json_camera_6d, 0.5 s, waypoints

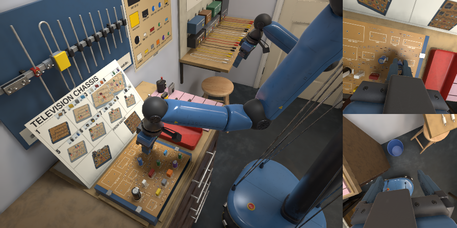R 371 -288 1132, -18 57 80, 64 -55 53, 94. L -88 125 773, -18 62 76, 47 -63 62, 15. Base. Camera 707, -4 -72 -69
{"right": {"position": [0.371, -0.288, 1.132], "rotation": [-0.745, -0.613, 0.262, 0.641, -0.550, 0.535], "gripper": 0.094}, "left": {"position": [-0.088, 0.125, 0.773], "rotation": [-0.864, -0.473, 0.175, 0.469, -0.627, 0.622], "gripper": 0.015}, "base": [0.000, 0.000, 0.000]}

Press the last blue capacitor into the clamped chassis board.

{"right": {"position": [0.372, -0.288, 1.133], "rotation": [-0.745, -0.613, 0.262, 0.641, -0.550, 0.535], "gripper": 0.094}, "left": {"position": [-0.095, 0.134, 0.772], "rotation": [-0.863, -0.475, 0.174, 0.469, -0.623, 0.626], "gripper": 0.000}, "base": [0.000, 0.000, 0.000]}
